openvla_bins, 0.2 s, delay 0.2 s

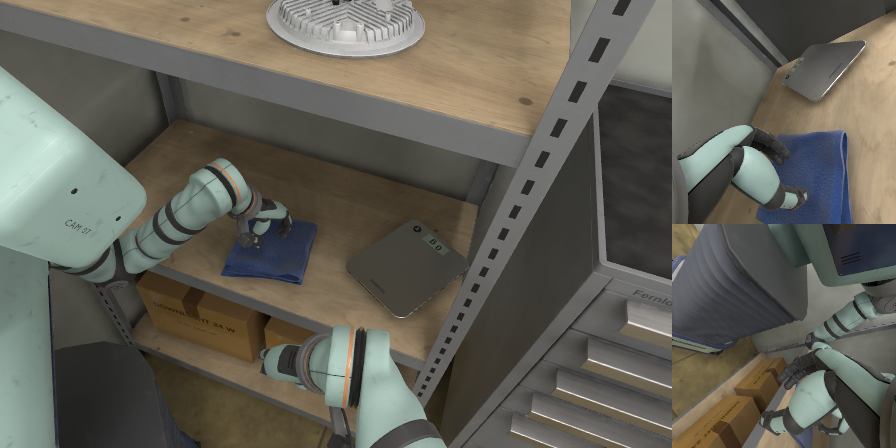R -53 206 616, 12 41 90, -95 -20 22, 41, tips 12 13 104, 18 66 105, 3 66 106. L -127 28 870, -15 66 74, -76 41 -51, 40, tips 13 -13 104, 17 -66 106, 3 -65 106. Camera 752, 6 -67 -74

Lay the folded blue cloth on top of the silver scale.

128 128 128 128 128 128 128 128 128 128 128 128 128 128 128 128 135 127 130 123 141 150 128 128 128 128 128 128 128 128 128 128
